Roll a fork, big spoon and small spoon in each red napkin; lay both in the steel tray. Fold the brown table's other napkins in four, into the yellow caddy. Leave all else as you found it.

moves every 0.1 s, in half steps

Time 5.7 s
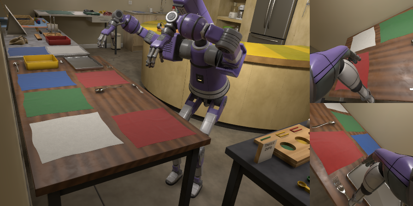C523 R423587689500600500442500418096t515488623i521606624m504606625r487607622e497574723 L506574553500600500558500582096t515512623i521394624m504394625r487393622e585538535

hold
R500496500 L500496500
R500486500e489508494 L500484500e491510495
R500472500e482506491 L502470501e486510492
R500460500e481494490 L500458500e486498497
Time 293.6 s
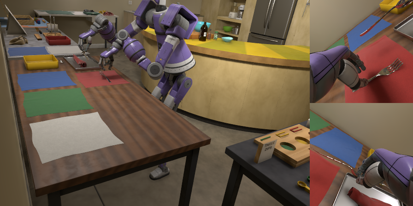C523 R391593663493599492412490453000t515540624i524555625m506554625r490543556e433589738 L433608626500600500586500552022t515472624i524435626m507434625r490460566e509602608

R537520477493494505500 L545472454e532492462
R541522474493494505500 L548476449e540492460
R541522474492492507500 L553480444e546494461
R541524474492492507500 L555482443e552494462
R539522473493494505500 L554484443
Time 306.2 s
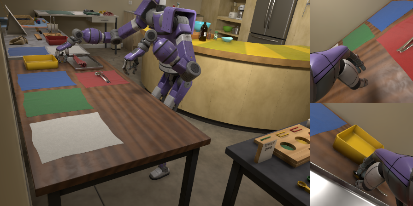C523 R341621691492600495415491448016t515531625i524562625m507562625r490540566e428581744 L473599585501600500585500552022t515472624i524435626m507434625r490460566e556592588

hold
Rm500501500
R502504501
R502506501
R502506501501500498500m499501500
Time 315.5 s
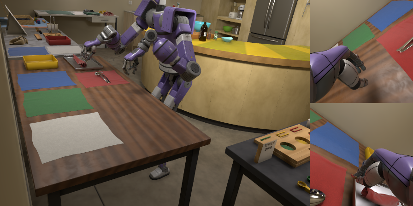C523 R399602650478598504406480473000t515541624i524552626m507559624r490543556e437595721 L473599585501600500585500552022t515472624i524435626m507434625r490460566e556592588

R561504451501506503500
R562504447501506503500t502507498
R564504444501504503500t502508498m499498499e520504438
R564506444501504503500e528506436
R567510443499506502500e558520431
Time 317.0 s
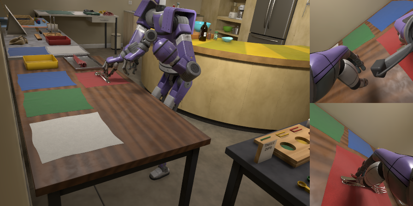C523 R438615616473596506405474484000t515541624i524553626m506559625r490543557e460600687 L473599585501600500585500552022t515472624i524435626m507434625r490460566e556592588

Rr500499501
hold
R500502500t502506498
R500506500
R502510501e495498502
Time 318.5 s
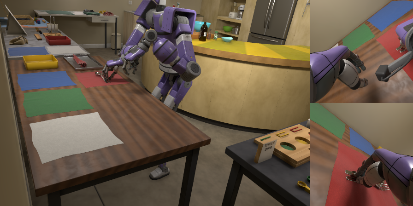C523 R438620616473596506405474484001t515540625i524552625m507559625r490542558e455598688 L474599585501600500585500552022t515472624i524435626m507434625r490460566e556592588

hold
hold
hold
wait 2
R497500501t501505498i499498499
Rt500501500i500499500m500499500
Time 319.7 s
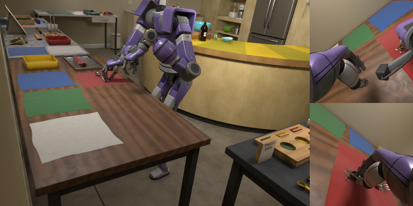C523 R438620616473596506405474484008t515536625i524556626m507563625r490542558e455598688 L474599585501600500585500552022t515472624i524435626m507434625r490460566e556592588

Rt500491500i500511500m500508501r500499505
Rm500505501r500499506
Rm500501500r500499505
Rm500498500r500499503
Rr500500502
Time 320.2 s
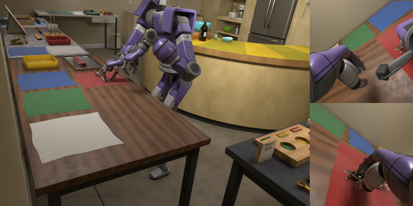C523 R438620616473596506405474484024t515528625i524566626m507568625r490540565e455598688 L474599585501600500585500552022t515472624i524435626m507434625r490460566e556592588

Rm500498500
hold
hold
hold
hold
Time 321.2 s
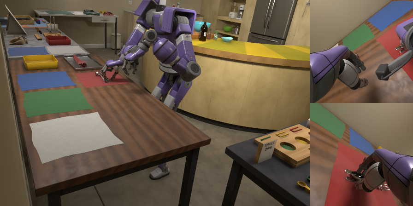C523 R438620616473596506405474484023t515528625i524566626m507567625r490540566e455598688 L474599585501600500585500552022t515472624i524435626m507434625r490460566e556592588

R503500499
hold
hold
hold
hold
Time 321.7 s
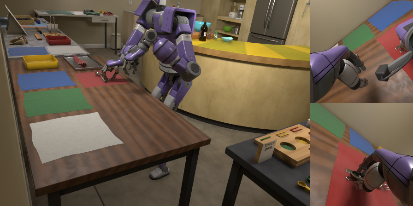C523 R438620616473596506405474484023t515528625i524566626m507567625r490540566e455598688 L474599585501600500585500552022t515472624i524435626m507434625r490460566e556592588

R499476502498496499500t500496500i500504500m500503500e505504503 L492504502t500504500i500495500m500496500
R498454508497492496500t500494500i500506500m500506500e515510506 L485510508t500507500i500493500m500493500
R495458522498488492500e505514521 L477516517
R491472538499484490500 L474522527
R486486560499482488500 L469524536
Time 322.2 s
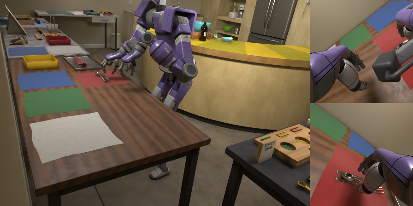C523 R437611622478598502405480475035t515522625i524572626m507572625r490540566e455601693 L468603589501600500585499552036t515479624i524428626m507428625r490460566e552595589

R480492580500482487500 L466526543
R478496592499482486500 L464528551
R479498593499482486500e475508602 L463526555
R482502593501480485500e477500606 L465526565
R485508587503480486500e487496604 L468526572
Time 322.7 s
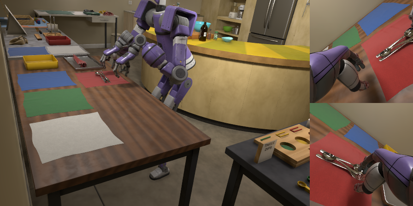C523 R432611646492600499410492458035t515522625i524572626m507572625r490540566e449604719 L459610604501600500585499552036t515479624i524428626m507427625r490460566e541601596

R490518578503480486500e495492602 L477528572
R495526568503480486500 L487530566
R500528546503488490500 L499530545
R503528524 L504526522
R503518506500500500500 L505516507
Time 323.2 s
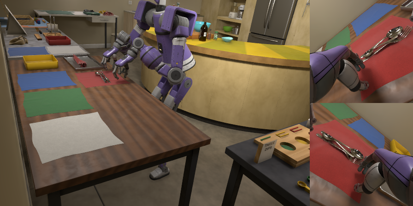C523 R432618660500600500415500448035t515522625i524572626m507572625r490540566e450602740 L457618617501600500585500552036t515479624i524428626m507427625r490460566e538606604

R502508501
hold
hold
R500508500 L502508501
R502516501 L504516502
R502520501 L502518501
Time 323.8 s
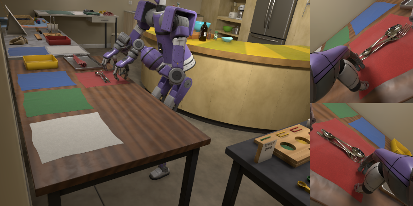C523 R432620660500600500415500448035t515522625i524572626m507572625r490540566e451602742 L457620617501600500585500552036t515479624i524428626m507427625r490460566e540606605

R502514501 L500514500
R500508500 L500510500
hold
hold
hold
R500502500
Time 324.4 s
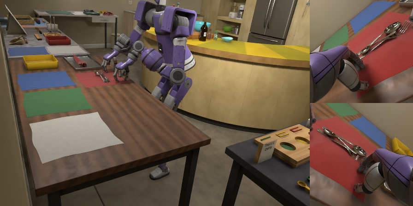C523 R432622660500600500415500448035t515522625i524572626m507572625r490540566e452602743 L457622617501600500586500552036t515479624i524428626m507427625r490460566e541606605

R500504500 L500504500
R500506500 L500508500
R500508500 L500508500
R500510500 L500508500
L500510500
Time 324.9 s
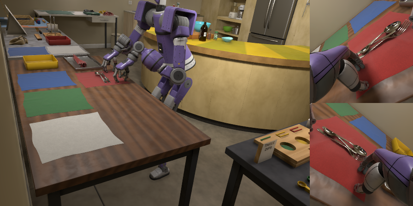C523 R432622660500600500415500448035t515522625i524572626m507572625r490540566e452602743 L457623617500600500585500552036t515479624i524428625m507427625r490460566e542606605

R499508502t501499500
hold
R500506500 L500508500
Ri499501500 Lt501499500i500499500
Rt501499500 L500506500
hold
hold
Rm499500500
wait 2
Rt500504500i500495500m500495500 Lt501495500i500504500m500504500
R500508500
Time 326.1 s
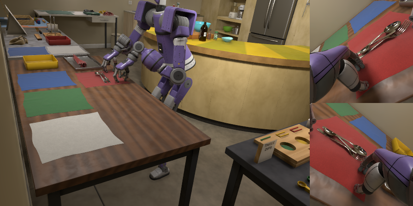C523 R432622660500600500415500448035t515521624i523572625m506571625r490540566e452602743 L457623617500600500586500552035t515478624i524428625m507428625r490460566e542606605

Rt500504500i500495500m501495500 L500508500t500496500i500505500m500504500
Rt500504500i500495500m501495500 Lt500496500i500505500m500505500
Rt501505500i500495500m500495500 Li500505500
R499506502i500494500m500495500 Lt500496500i500505500m500505500
Rt500505500i500494500m500495500 L501506498t500496500i500505500m500505500
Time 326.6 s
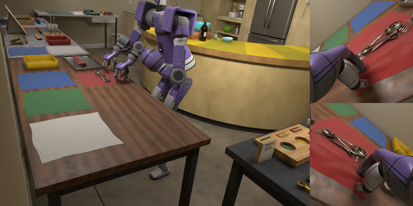C523 R432622660500600500415500448023t515526624i523564626m506563625r490540566e452602743 L457623617500600500585500552024t515474624i524435625m507436625r490460566e542606605

R500508500t500505500i500494500m500495500 Lt500496500i500505500m500505500
Rt500505500i500494500m500495500 L500508500t500496500i500505500m500505500
Rt500505500i500494500m500495500 Lt500496500i500506500m500505500
Rt500505500i500493500m500495500 Lt500495500i500506500m500505500
Rt500505500i500493499m500495500 Lt500495500i500506500m500505500
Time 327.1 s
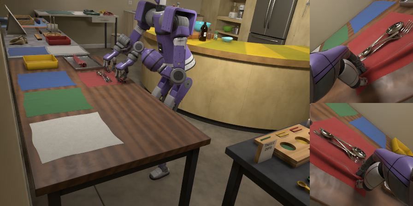C523 R432622660499600499415499448008t515532624i524556626m506555626r490540566e452602743 L457622617500600500585500552011t515469624i524442626m507444625r490460566e542606605

Rt500505500i500492499m500495500 Lt500495500i500506500m500505500
Rt500505500i500493499m500494500 L500506500t500495500i500506500m500505500
R500506500t500506500m500495500 Lt500495500i499507499m500505500
Rt500506500m500496500 L500508500t500495500i499506498m500505500
R499508502t501507499i499497499m500497499 Lt500494500
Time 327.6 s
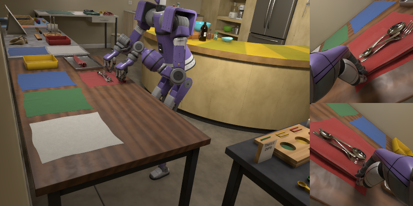C523 R432622659500600500415500448000t514536626i525549625m507549626r490540566e452603743 L457622617500600500585500552000t515463625i524450626m507450626r490460566e542606605

Rt501512496i498494498m499494497r500500498 Lt500495499m499503499
Rt502516494i497493497m499492496r500500497 Lt501490497i498506498m499505497r500500499
R500506500 L500508500t501486495i497508497m499507496r500500497
Rr500500497
R500508500t501516495r500500497 Li498508497r500500497
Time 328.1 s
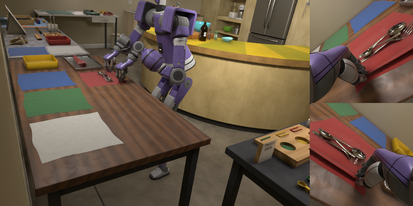C523 R432622660500600500415500448000t515536625i524547625m508548626r490540562e452603743 L457622617500600500585500552000t515463625i524451625m507451626r490460563e542607605

Lr500500497
Rr500501497
Lr500500497
Rr500501497
Lr500499497
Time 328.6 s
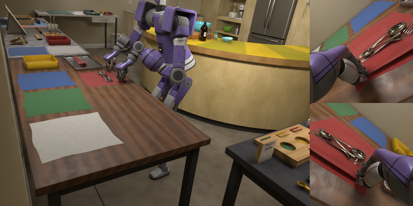C523 R432622660500600500415500448000t515536625i524547625m508548626r490542558e452603743 L457622617500600500585500552000t515463625i525451625m507451626r490460559e542606605

R500506500r500501498
hold
Rr500501499 Lr500499499
R499508502
Lr500499499
Lr500499499
hold
L500510500
L500508500
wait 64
R498500499 L501500498
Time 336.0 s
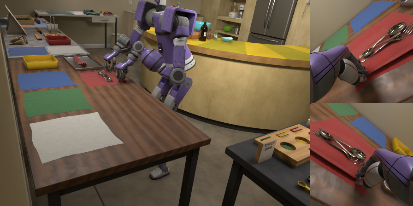C523 R432622660500600500415500448000t515536625i524547625m508548626r490543556e452603743 L457622617500600500585500552000t515463625i525451625m507451626r490457556e542607605

R496494498 L499494497
R493484496501500498500m498493496 L496484498
R489476494 L495476497501500498500
R488474493502500496500 L490474493502500496500
R486476492503500495500 L487476491503500495500
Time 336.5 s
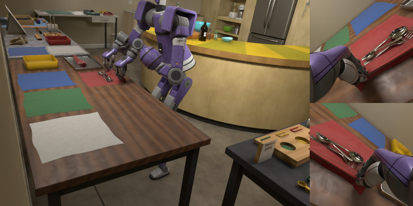C523 R430618658501600501415502448000t515536625i524547625m507549626r490543556e449602739 L456618616502600501585498552000t515463625i525452625m507451626r490457556e537606605

R484480491503500495500 L485478490503500495500
R484480491504500493500 L485480490503500495500
R482482491505500491500 L483482489504500493500
R481484490506500492500 L480484487506500489500
R478486486506500492500 L477486488506500489500
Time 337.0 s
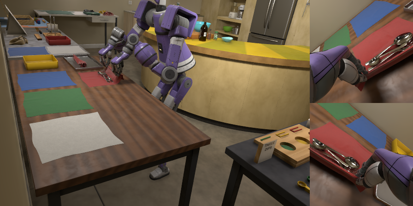C523 R426612656508600505415509448000t515537625i524547625m507549626r490543556e444600731 L452612613508600504585491552000t515463625i525452625m507451626r490457556e527605603

R477490488505500491500 L479490489506500492500
R481492490504500493500 L483492489506500494500
R488494493503500495500 L489494492503500495500
hold
L498500499
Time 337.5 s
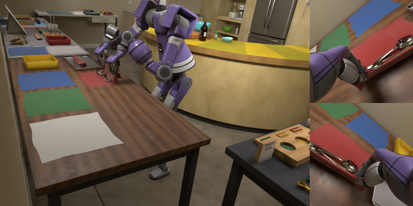C523 R422610654514599508416516448000t515537625i524547625m507549626r490543556e441598726 L448610611514599508584484551000t515463625i525452625m507451626r490457556e520603602

hold
hold
hold
hold
hold
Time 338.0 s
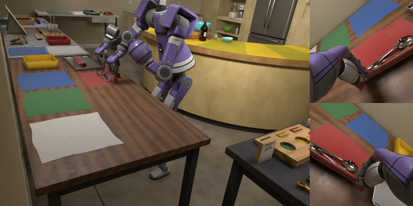C523 R422610654514599508416516448000t515537625i524547625m507549626r490543556e441598726 L448610611514599508584484551000t515463625i525452625m507451626r490457556e520603602

hold
hold
hold
hold
hold
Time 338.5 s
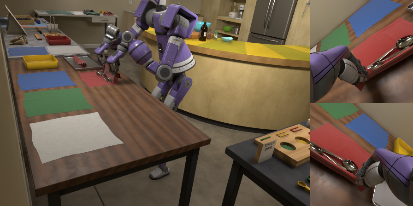C523 R422610654514599508416516448000t515537625i524547625m507549626r490543556e441598726 L448610611514599508584484551000t515463625i525452625m507451626r490457556e520603602

hold
hold
hold
hold
hold
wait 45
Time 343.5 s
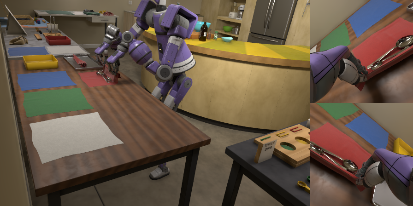C523 R422610654514599508416516448000t515537625i524547625m507549626r490543556e441598726 L448610611514599508584484551000t515463625i525452625m507451626r490457556e520603602

hold
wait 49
R493498496502500496500 L494496494502500496500
R485494490503500495500 L487494491503500495500
R478494486505500491500 L478494486505500491500
R475494487507500490500 L475494484507500490500
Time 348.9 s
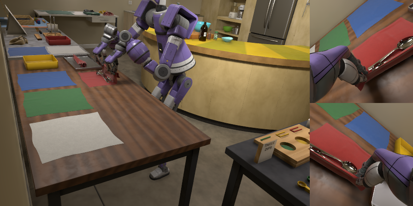C523 R419609652518598510417520449000t515537625i524548625m507549626r490543556e439597723 L445609610518598510584479551000t515463625i525452625m507451626r490457556e516601602

R474498486507500490500e471474482 L475498484507500490500
R475502484506500489500e466468491 L475504484506500489500e472482489
R474506486506500489500e468468492 L475508484506500489500
R472510485506500489500e471470491 L475510484506500489500
R474514486506500489500e480478487 L475512484507500490500
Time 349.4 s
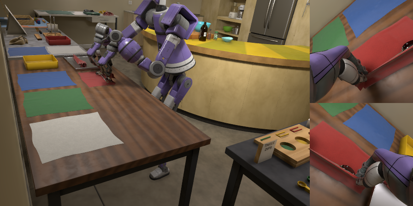C523 R413610648527595517419532450000t515537625i524548625m507549626r490543556e431589719 L439610606528595516581468549000t515463625i525452625m507451626r490457556e508597600

R475516487506500489500e490486481 L476514485506500489500
R480518487505500491500e494490481 L480518487505500491500
R480520487505500491500 L480520487504500493500
R481522490505500491500 L481522490504500493500
R482524491504500493500 L482524491506500492500
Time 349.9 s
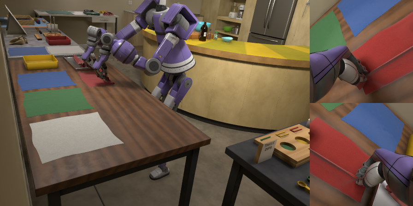C523 R407615645536591522423542453000t515537625i524548625m507549626r490543556e429586713 L433615602536591521578458547000t515463625i525452625m507451626r490457556e502594600

R486526492503500495500 L487526491506500494500
R488524493503500495500 L490526493503500495500
R491520495503500495500 L493520496
R495514497 L495514497501500498500
R498506499
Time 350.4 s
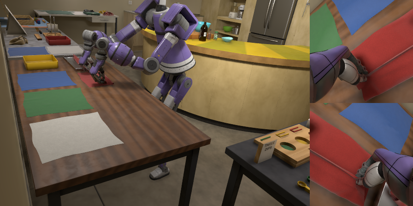C523 R405621643541588524425547454000t515537625i524548625m507549626r490543556e430586710 L431621601540588524575453546000t515463625i525452625m507451626r490457556e500593601

hold
hold
hold
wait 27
Rt501513496i499496499m498494497r500500501 Lt501488496i498505498m498505497r500500501
Rt501504498i500505501m499504499r500499504 Lt500497498i500493501m499496499r500501504
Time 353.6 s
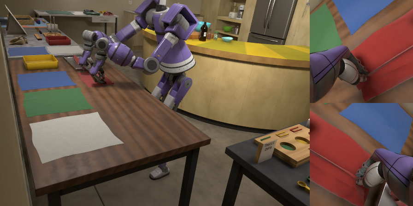C523 R405621643540588524425547454000t515537625i524548625m506549626r490543556e430586711 L431621601540588524575453546000t515463625i525451625m506451626r490457556e500593601

Rt500492499i501516501m500516499r500499505 Lt500509499i500485501m500484500r500500507
Rt500486500i501521501m500521500r500497507 Lt500515500i500483500m500485499r500502508
Rt500485500i500518499m500516500r500498507 Li500486500m500484500r500502507
Rt500492500i501512499m500510500 Li500489500r500502504
R500504500i499509500m500507501 Li500490500m500492501
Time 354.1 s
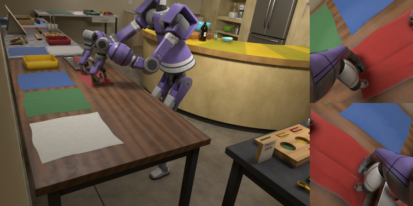C523 R405621643540588524425547454029t515523624i524567624m506567624r490540566e430586711 L431621601540588524576453546028t515476625i524434625m506433624r490460566e500593601

Ri499508500m500506501 Li499491500m500494501
Ri499508501m500506502 Li499492501m500494502
Rm500506502 Li499493501
Ri501507502m500506502 Li499493501m500495501
R500504500i501507502m500507502 Li500493501m500495501
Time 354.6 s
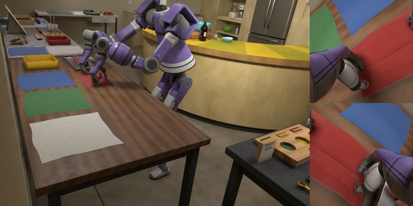C523 R405620643540588524425547453031t515523624i523569624m506569625r490540566e430586710 L431620601540589524576453546032t515477625i523430624m506430625r490460566e500593601

L499504497
R497504501 L499502497m501495502
R497502501i501507501 L499502497i501494502
Rm501504501 L501500498
R500500500 L500500500
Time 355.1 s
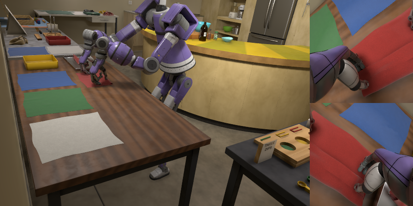C523 R405620643540588524425547453034t515523624i524572625m506573626r490540566e429586710 L431620601540588524576453546035t515477625i524428626m507427626r490460566e499593601

R500498500i501505501 L500498500
R500498500m500501501 L498498499m500499500
Ri500502501m500499500 L498498499i501498500m500501500
Ri500501500m500496499 Lm500503499
R498500499i500499500 Li500501500m499504499
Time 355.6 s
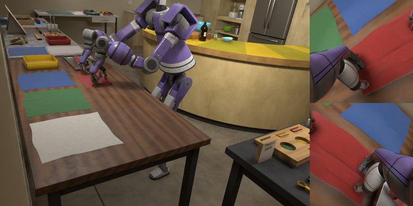C523 R405619643540588524425547454035t515523624i524574626m507572626r490540566e429586710 L431619601540588524575453546036t515477625i524425626m507428626r490460566e499592601

Li499504499
R500500500i500498500 Lm500501500
Ri500497499
Li500501500
R500494500499496502500 L500494500499502502500
R498482499496490507500 L498482499496510507500
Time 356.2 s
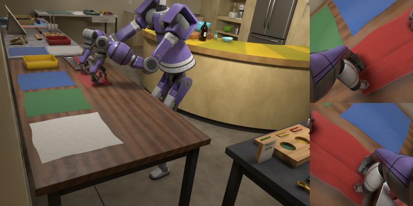C523 R405619643540588524425547453033t515523624i524571625m507571625r490540566e429585710 L431619601540589524576453546033t515477625i524429625m507429626r490460566e499592601

R496472495493482510500 L495472497494518511500
R494472494490476510500 L492472498495526513500
R491478495491470509500 L490478497497532514500
R489482494489468508500 L489482494498534512500
R489484492489468508500 L489484494499534511500
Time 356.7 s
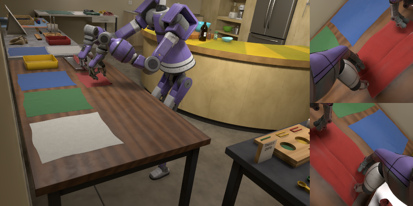C523 R402612642526594524435535433033t515523624i524571625m507571625r490540566e427583714 L428612599534594511590465526033t515477625i524429625m507429626r490460566e501591597

R488486493490468506500 L489486494501534512500
R488488493490466506500 L488488493500534513500
R489490494490468506500 L488490493500534513500
R488492496489468508500 L489492494498534512500
R488496496489468508500 L489496494499532511500
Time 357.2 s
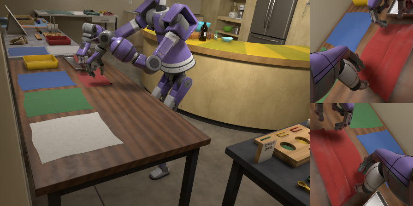C523 R399609640512597521457524413033t515523624i524571625m507571625r490540566e425582717 L425609597524597500597476496033t515477625i524429625m507429626r490460566e502589594

R488498496490468506500 L489498494501534512500
R488498496491468504500 L489498494501534512500
R489500494490468501500 L489500494501534510500
R491502495490466501500 L489502494505536507500
R490504497491466500500 L489502492505536507500
